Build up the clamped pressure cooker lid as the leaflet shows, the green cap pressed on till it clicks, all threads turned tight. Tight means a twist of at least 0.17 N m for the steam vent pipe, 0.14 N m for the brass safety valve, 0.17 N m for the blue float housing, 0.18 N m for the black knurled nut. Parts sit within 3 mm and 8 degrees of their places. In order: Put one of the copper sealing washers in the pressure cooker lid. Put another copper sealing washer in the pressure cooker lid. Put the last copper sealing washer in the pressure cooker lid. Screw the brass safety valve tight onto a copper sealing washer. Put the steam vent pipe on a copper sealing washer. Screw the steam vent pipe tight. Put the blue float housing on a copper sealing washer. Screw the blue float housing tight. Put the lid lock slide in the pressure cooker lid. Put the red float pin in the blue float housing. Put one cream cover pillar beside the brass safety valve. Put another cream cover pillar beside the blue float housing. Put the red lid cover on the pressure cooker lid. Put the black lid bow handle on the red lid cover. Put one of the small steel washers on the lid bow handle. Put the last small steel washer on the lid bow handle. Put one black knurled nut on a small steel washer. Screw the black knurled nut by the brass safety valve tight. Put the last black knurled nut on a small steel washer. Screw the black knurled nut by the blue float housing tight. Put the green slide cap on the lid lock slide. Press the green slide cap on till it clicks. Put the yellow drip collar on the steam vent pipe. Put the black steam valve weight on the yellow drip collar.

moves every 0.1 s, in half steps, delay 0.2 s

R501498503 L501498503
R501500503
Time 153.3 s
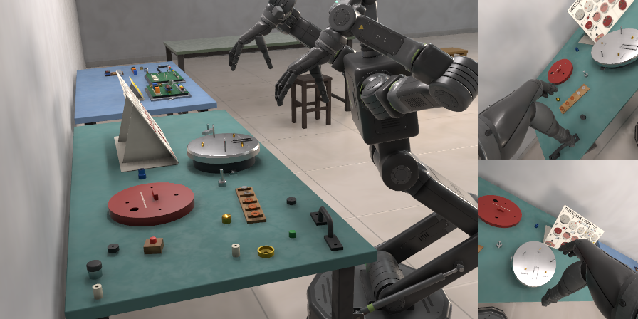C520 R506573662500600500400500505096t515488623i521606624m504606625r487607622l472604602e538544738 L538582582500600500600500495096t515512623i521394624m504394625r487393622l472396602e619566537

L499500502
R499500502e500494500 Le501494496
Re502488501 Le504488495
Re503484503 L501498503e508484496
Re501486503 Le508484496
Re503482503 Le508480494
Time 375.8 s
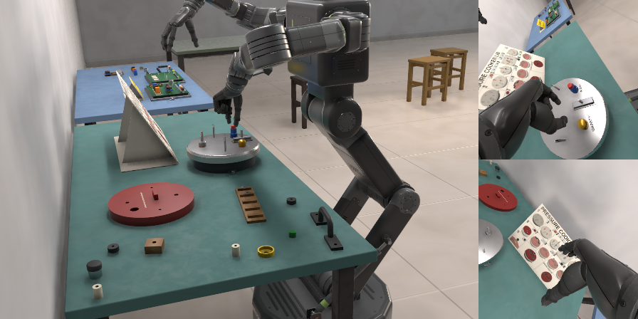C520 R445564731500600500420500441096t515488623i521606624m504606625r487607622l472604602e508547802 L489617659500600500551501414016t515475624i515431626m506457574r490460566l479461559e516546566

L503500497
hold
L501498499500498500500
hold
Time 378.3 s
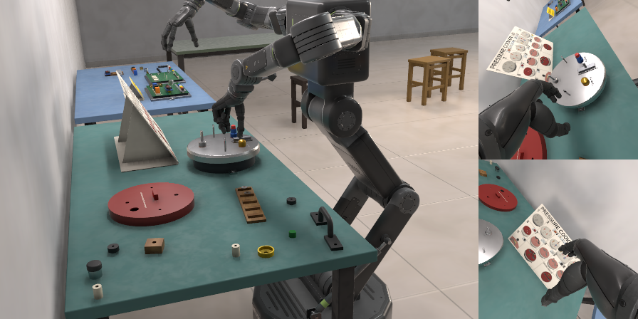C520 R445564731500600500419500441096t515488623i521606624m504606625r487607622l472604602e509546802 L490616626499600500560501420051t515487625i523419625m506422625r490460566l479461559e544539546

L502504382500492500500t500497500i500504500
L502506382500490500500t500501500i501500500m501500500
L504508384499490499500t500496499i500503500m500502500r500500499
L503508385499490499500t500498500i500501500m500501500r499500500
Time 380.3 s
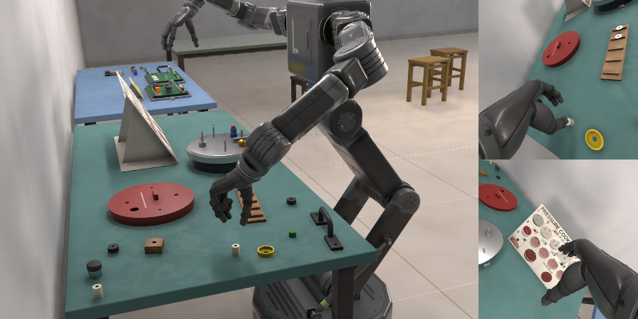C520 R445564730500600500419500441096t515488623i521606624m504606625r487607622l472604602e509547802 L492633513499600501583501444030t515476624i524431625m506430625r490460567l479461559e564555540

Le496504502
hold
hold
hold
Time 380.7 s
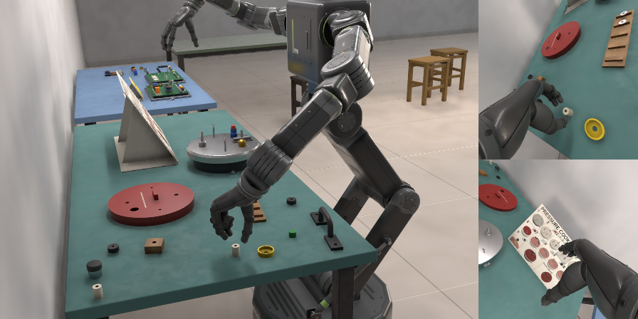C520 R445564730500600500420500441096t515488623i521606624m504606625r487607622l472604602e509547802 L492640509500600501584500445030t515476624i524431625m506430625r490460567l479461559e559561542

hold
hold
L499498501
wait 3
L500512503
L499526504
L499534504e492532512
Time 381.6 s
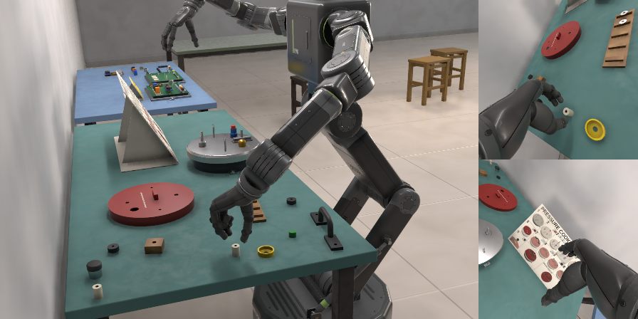C520 R445564730500600500419500441096t515488623i521606624m504606625r487607622l472604602e509547802 L492640509500600500584500445030t515476624i524431625m506430625r490460567l479461559e559561542

L500534503e493534513
L501528501e493530513
L500520500
hold
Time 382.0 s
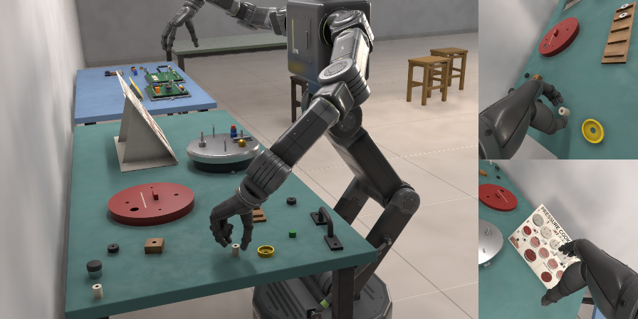C520 R445564730500600500419500441096t515488623i521606624m504606625r487607622l472604602e509547802 L491646510500600500584500445030t515476624i524431625m506430625r490460567l479461559e557567544

L500502503
hold
L501498501t500495500i500504500m500505500
hold
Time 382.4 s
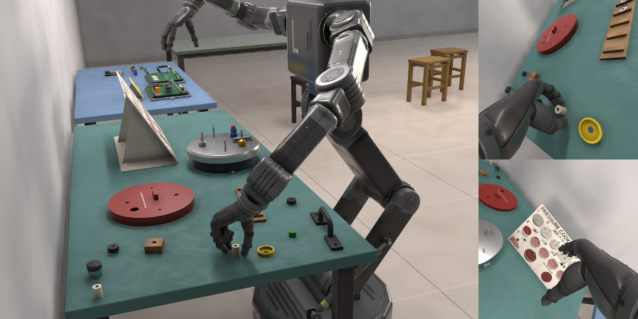C520 R445564730500600500420500441096t515488623i521606624m504606625r487607622l472604602e509547802 L491649510500600500584500445030t515476624i524431625m506430625r490460567l479461559e556569545

Lt500495500i500504500m500505500
Lt500496500i500504500m500505500
Lt500496500i500504500m500505500
Lt500496500i500505500m500505500
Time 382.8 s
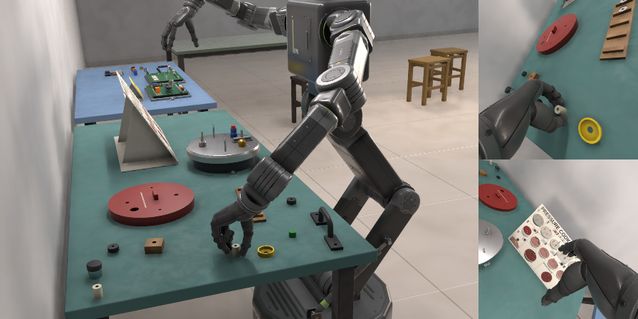C520 R445564730500600500420500441096t515488623i521606624m504606625r487607622l472604602e509547802 L491649510500600500584500445021t515471624i524435625m506435625r490460567l479461559e556569545

Lt500496500i500505500m500505500
Lt499500500i500505500m500501500
Lt500497499i500501499m500501499r500500499
Lt500492498i499501499m500503499r500499498l500499499
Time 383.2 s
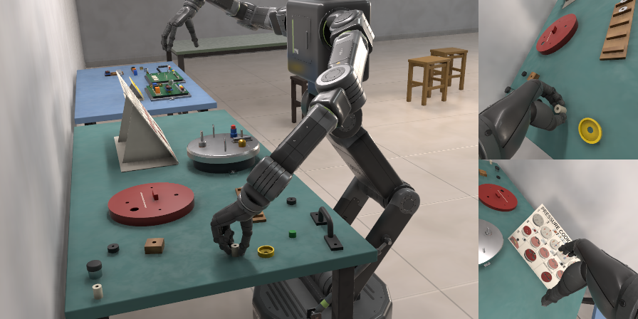C520 R445564730500600500419500441096t515488623i521606624m504606625r487607622l472604602e509547802 L491649510500600500584500445013t515468625i524440626m506440626r490460567l479461559e556569545

Lt501488497i499503499m500505498r500500497l501500497
Lt501491497i499503499m500504498r500500497l501500497
Lt501492498i499505499m499505498r500500497l501500497
Lr500500497
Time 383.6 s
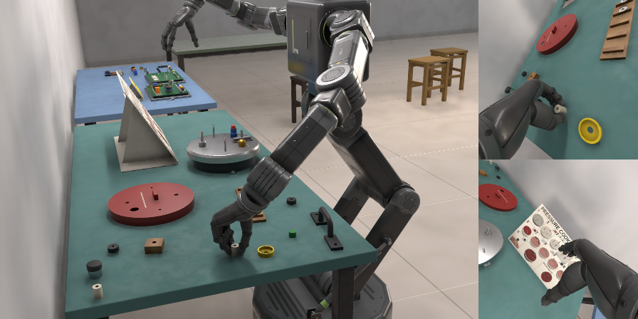C520 R445564730500600500419500441096t515488623i521606624m504606625r487607622l472604602e509547802 L491649510500600500584500445011t515466624i524440625m507441626r490460565l479461558e556569545

Lt500492498r500500497l500500498
Lr500500497l500500498
Lt500491497l500500498
L500494500i499505498r500499497l500499498
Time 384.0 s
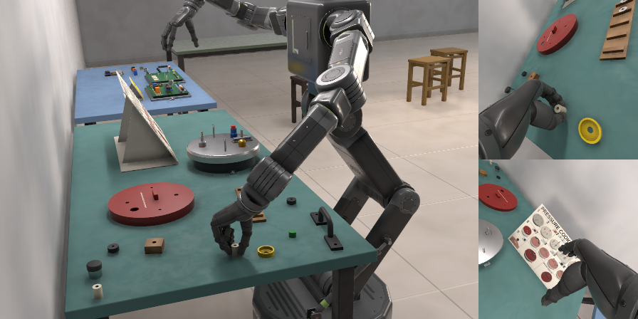C520 R445564730500600500419500441096t515488623i521606624m504606625r487607622l472604602e509547802 L491649510500600500584500445010t516466624i524440626m506442625r490460561l479461555e556569545

L500478503
L499456507l500499499
L500434524t499491497r499499499l500499499
L498424547500502500500m500505498
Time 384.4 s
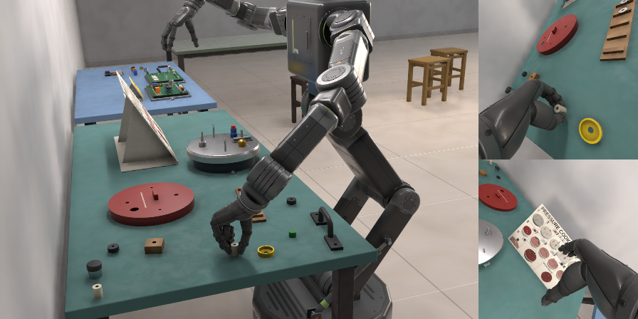C520 R445564730500600500419500441096t515488623i521606624m504606625r487607622l472604602e509547802 L491648510500600500584500445010t516466624i523441625m506442625r490459558l479460552e557568545

L497424574r500499499l500499499
L495434591500504500500
L494444604501504501500t500490497i499505498r500498499
L492454609501504501500
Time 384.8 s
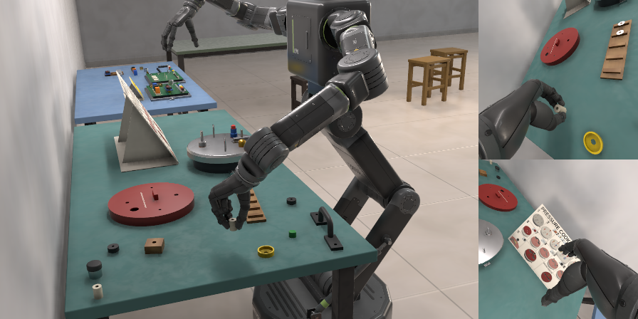C520 R445564730500600500420500441096t515488623i521606624m504606625r487607622l472604602e509547802 L491634518500600500583500445010t516466624i523441625m506442625r490459557l478459551e569558540

L492460612501504501500e530476497
L492466612500506500500t499490497e515480498
L493470613
L493474616501504499500
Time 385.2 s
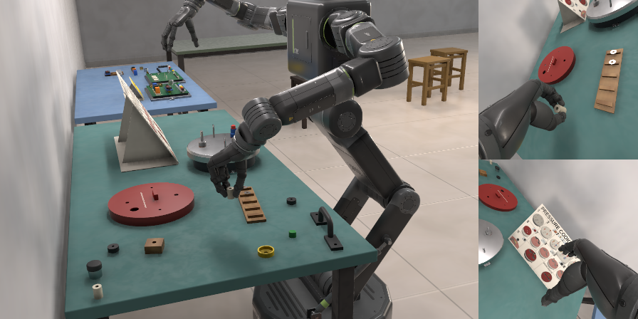C520 R445564731500600500420500441096t515488623i521606624m504606625r487607622l472604602e509547802 L490624539500600500582500443010t516466624i523441625m506442625r490457556l478458551e579552539

L493474613503504500500
L492478612503504500500
L492480615501504501500
L492482615500504500500
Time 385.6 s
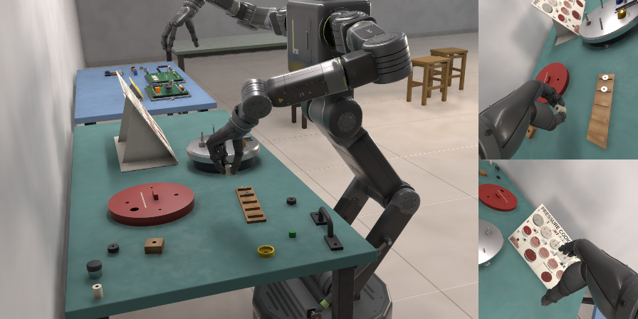C520 R445564731500600500420500441096t515488623i521606624m504606625r487607622l472604602e509547802 L488619562500600500580500440010t515466624i523441625m506442625r490457556l478458551e580551539

L493482613500504500500e459496500
L492484615503504500500
L492486615503504500500
L493490613500504500500
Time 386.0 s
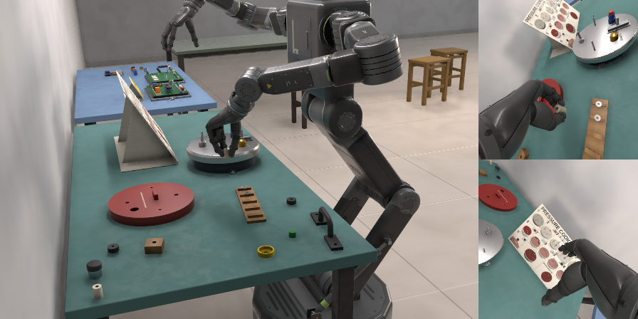C520 R445564731500600500420500441096t515488623i521606624m504606625r487607622l472604602e509547802 L487615585500600500578500438010t515466624i523441625m506442625r490457556l478458551e574551539

L493490616500504500500
L493492613500504500500
L493494616500504500500
L493496613501504501500e404514536
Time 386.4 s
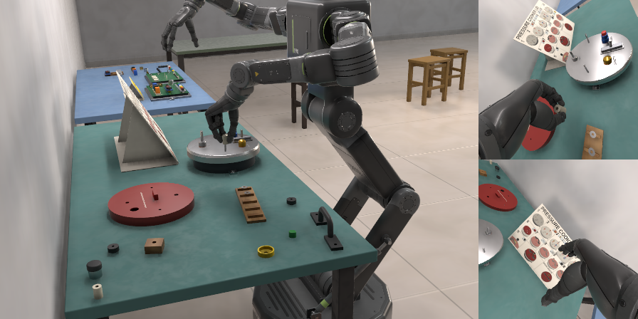C520 R445564731500600500419500441096t515488623i521606624m504606625r487607622l472604602e509547802 L485613608500600500576500435010t515466624i523441625m506442625r490457556l478458551e560552541

L493500608501504501500
L494502595500504500500
L496510581
L498514561501502501500
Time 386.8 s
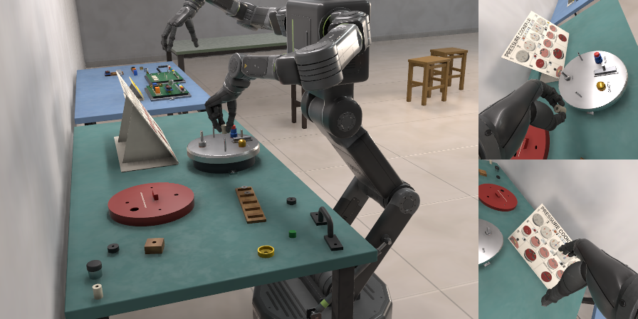C520 R445564731500600500419500441096t515488623i521606624m504606625r487607622l472604602e509547802 L484613632500600500574500433010t515466624i523441625m506442625r490457556l478458551e541555548

L500510533
hold
hold
L503500497
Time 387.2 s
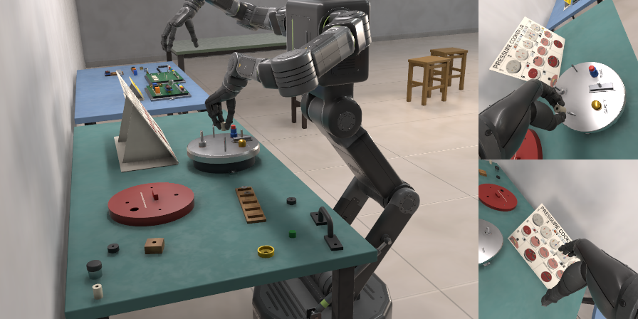C520 R445564731500600500419500441096t515488623i521606624m504606625r487607622l472604602e509547802 L483615645500600500573500432010t515466624i523441625m506442625r490457556l478458551e530560555

hold
L501506499
L503516497
L504524496
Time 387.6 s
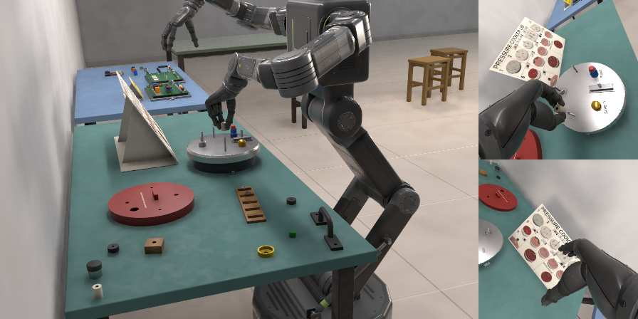C520 R445564731500600500420500441096t515488623i521606624m504606625r487607622l472604602e509547802 L483615645500600501573501432010t515466624i523441625m506442625r490457556l478458551e530560555

L504524496
L503518497500500500500
L501512499
L500508500
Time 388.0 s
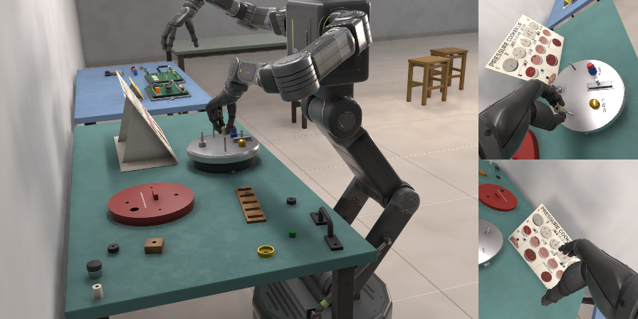C520 R445564731500600500420500441096t515488623i521606624m504606625r487607622l472604602e509547802 L483619644500600500573501432010t515466624i523441625m506442625r490457556l478458551e531562555

L500508497
L501506499
hold
L501500499
